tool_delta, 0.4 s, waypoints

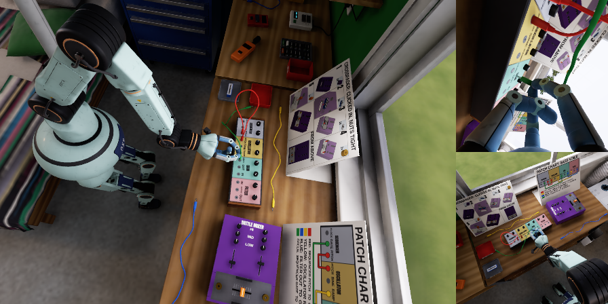R 80 768 352, 93 34 -10, 33 -94 -11, 13, tips 0 27 99, 8 4 146, -6 5 146. Base. Camera 1759, 6 90 42, 100 -6 0

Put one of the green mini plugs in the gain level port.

R501495505505499517487t500500500i489499495m509498495
